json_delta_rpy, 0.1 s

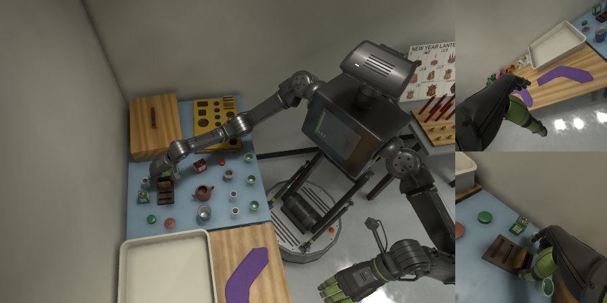R 641 -398 82, 0 0 -100, 86 -50 0, 48, tips 15 4 125, 15 90 126, 6 43 74, -10 41 66, -22 39 59. L 436 338 344, -1 1 -100, -96 29 1, 96, tips 15 12 123, 21 -106 124, 4 -106 125, -13 -107 122, -28 -104 102. Base. Camera 773 257 1236, -33 -43 -84, -80 60 0

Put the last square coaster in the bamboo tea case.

{"right": {"position": {"x": 0.0, "y": 0.0, "z": -4.0}}}
